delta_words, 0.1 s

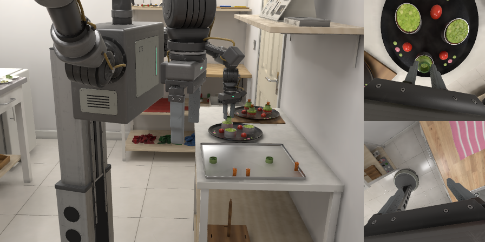R 11 219 658, 0 100 0, -25 0 -97, 110. L 245 563 1855, 0 100 0, -86 0 -51, 30. Base. Camera 1521, 0 30 95, 100 -2 0

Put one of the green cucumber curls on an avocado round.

R right 1 near 1 L left 4 up 1 away 7 tipaway 0 close 2 B500500500
